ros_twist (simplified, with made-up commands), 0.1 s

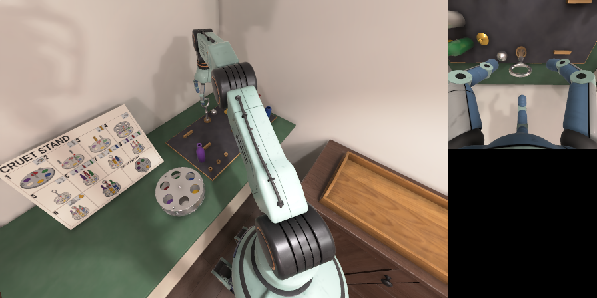R 581 -358 990, 6 0 -100, 49 87 3, 91, tips 0 -53 146, 46 26 147, -47 27 147. Base. Camera 23 152 1504, 41 -47 -78, -76 -65 0

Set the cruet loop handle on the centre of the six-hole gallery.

twist: {linear: {x: 0.006, y: -0.013, z: -0.003}, angular: {x: 0.00, y: 0.00, z: 0.00}}
gripper: {position: 0.090}
thumb: {thumb_x: 0.000, thumb_y: 0.000, thumb_z: 0.000}
index: {index_x: 0.000, index_y: 0.000, index_z: 0.000}
middle: {middle_x: 0.000, middle_y: 0.000, middle_z: 0.000}
cmd_vel: {linear: {x: 0.000, y: 0.000}, angular: {z: 0.00}}
